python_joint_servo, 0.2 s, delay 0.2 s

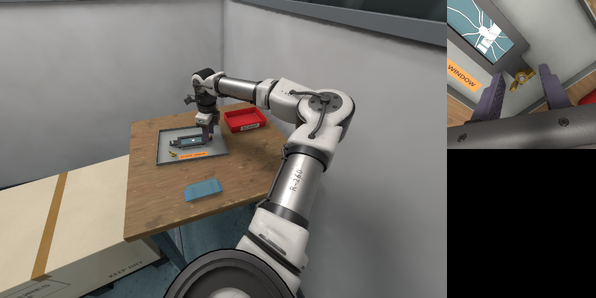R joints 35 110 -98 91 -70 82 157, 780 103 34, 0 0 -100, 97 -23 0, 44. Torso joints 572. Base. Head 4 45. Camera 251 6 486, 70 5 -71, 7 -100 0
arm.servo_j([0.608, 1.926, -1.709, 1.588, -1.217, 1.431, 2.737])
arm.gripper.move(0.044)
torso.move(0.572)
base.move(0.000, 0.000, 0.000)
head.move(0.070, 0.786)

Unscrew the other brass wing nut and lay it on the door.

arm.servo_j([0.604, 1.939, -1.722, 1.588, -1.206, 1.420, 2.865])
arm.gripper.move(0.001)
